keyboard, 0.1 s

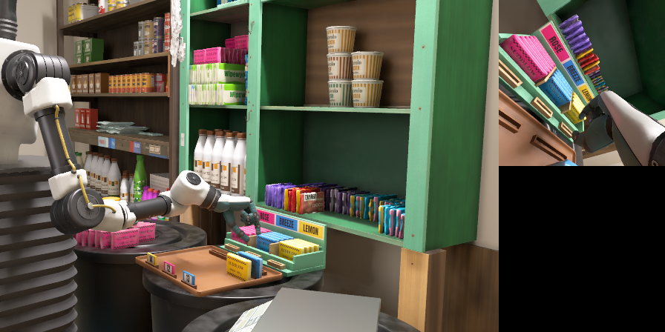R 14 351 1494, 52 84 -15, 76 -36 54, 13, tips 15 27 124, 16 67 125, 7 43 73, -9 40 64, -21 39 58. Base. Camera 1087, 0 11 99, 100 -2 0

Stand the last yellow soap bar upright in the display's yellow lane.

> a8 f2 s22 j1 little -1 0 1
